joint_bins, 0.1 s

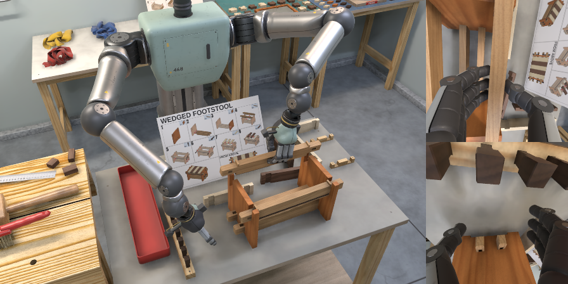R joints 86 26 -114 70 -55 29 -54, 575 -120 915, -19 38 -90, -97 -23 10, 100, tips 0 -60 145, 23 58 147, 0 58 147, -23 58 147. L joints 112 45 -116 110 -64 22 160, 490 170 1083, -8 -26 -96, -99 -5 10, 16, tips 0 17 144, 23 -17 146, 0 -16 147, -23 -17 146. Torso joints 845. Base. Camera 1364 -324 1995, -72 23 -65, 33 94 -3

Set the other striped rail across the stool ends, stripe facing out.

128 128 128 128 128 128 128 203 128 128 128 128 128 128 128 128 128 128 128 128 127 129 128 128 128 127 127 2 128 128 128 128 128 128 128 128 128 128 128 128 128 128 128 128
